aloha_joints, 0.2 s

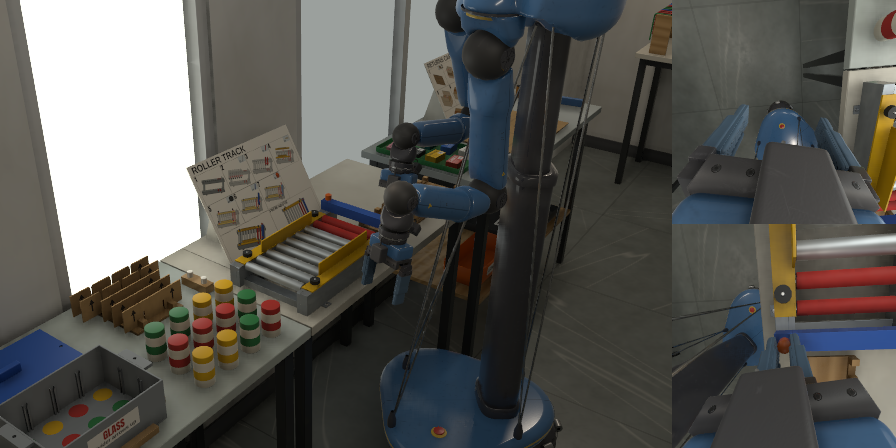R joints -42 -29 129 5 -84 -19, 240 -44 111, 14 25 -96, 87 -48 0, 18. L joints 40 -15 127 1 -102 -2, 303 399 147, 14 10 -98, 62 -79 0, 94. Torso joints 778. Base. Camera 454 1848 1081, -3 -88 -47, -100 2 2
[0.693, -0.261, 2.216, 0.010, -1.780, -0.027, 1.00, -0.729, -0.511, 2.254, 0.095, -1.469, -0.332, 0.19, 0.778, 0.000, 0.000, 0.000]

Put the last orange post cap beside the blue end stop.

[0.693, -0.260, 2.219, 0.009, -1.784, -0.026, 1.00, -0.733, -0.506, 2.253, 0.093, -1.484, -0.327, 0.30, 0.777, 0.000, 0.000, 0.000]
